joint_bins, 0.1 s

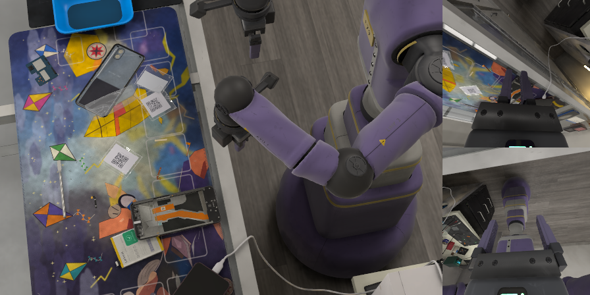R joints 94 23 -64 103 96 -115 82, 325 -40 130, 0 0 -100, 0 -100 0, 68. L joints 99 41 -80 91 95 -103 81, 393 153 91, -2 0 -100, -52 86 1, 14. Torso joints 399. Camera 510 709 1323, -7 -41 -91, -98 19 -1

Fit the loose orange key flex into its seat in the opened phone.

128 128 128 128 128 128 128 255 126 107 126 92 122 132 134 52 128
